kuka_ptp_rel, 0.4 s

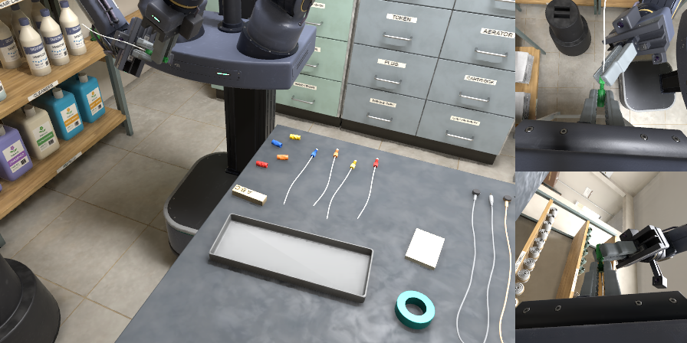R joints 1 54 12 127 -46 -84 35, 464 42 1044, 62 74 28, -59 20 78, 8. L joints -17 27 -9 89 14 66 86, 473 77 1050, -6 -47 -88, -99 14 0, 11. Torso joints 517. Camera 1110 507 1399, -71 -27 -65, -35 94 0

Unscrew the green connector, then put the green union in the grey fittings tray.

R: PTP_REL {A1 -1.54, A2 8.00, A3 -10.04, A4 -20.54, A5 -27.63, A6 -12.83, A7 -18.60}
R: GRIP(0.0)
L: GRIP(0.0)
